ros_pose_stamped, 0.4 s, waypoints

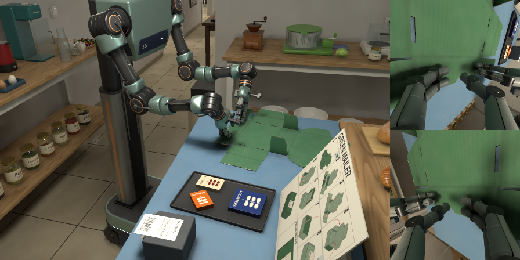R 519 -49 37, 8 66 -74, -6 -74 -67, 20, tips 0 -19 146, 12 18 147, -12 18 146. L 519 53 38, 9 -66 -75, 7 -74 67, 20, tips 0 19 146, 12 -19 147, -12 -17 146. Base. Camera 979 -1244 734, -41 77 -48, 89 46 -3
right_pose: {position: {x: 0.5195, y: -0.0485, z: 0.0371}, orientation: {x: -0.933, y: 0.045, z: -0.026, w: 0.357}}
right_gripper: {position: 0.0199}
right_thumb: {thumb_x: 0.0000, thumb_y: -0.0189, thumb_z: 0.1456}
right_index: {index_x: 0.0115, index_y: 0.0184, index_z: 0.1468}
right_middle: {middle_x: -0.0115, middle_y: 0.0178, middle_z: 0.1464}
left_pose: {position: {x: 0.5192, y: 0.0534, z: 0.0377}, orientation: {x: 0.933, y: 0.049, z: 0.028, w: 0.355}}
left_gripper: {position: 0.0198}
left_thumb: {thumb_x: 0.0000, thumb_y: 0.0189, thumb_z: 0.1458}
left_index: {index_x: 0.0115, index_y: -0.0186, index_z: 0.1469}
left_middle: {middle_x: -0.0115, middle_y: -0.0174, middle_z: 0.1462}
base: {forward: 0.0000, left: 0.0000, turn_left: 0.000}

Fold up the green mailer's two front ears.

right_pose: {position: {x: 0.5191, y: -0.1078, z: 0.0638}, orientation: {x: -0.953, y: 0.046, z: -0.023, w: 0.300}}
right_gripper: {position: 0.0193}
right_thumb: {thumb_x: 0.0000, thumb_y: -0.0191, thumb_z: 0.1451}
right_index: {index_x: 0.0115, index_y: 0.0181, index_z: 0.1467}
right_middle: {middle_x: -0.0115, middle_y: 0.0175, middle_z: 0.1466}
left_pose: {position: {x: 0.5189, y: 0.1116, z: 0.0632}, orientation: {x: 0.952, y: 0.050, z: 0.024, w: 0.302}}
left_gripper: {position: 0.0194}
left_thumb: {thumb_x: 0.0000, thumb_y: 0.0188, thumb_z: 0.1459}
left_index: {index_x: 0.0115, index_y: -0.0179, index_z: 0.1470}
left_middle: {middle_x: -0.0115, middle_y: -0.0178, middle_z: 0.1463}
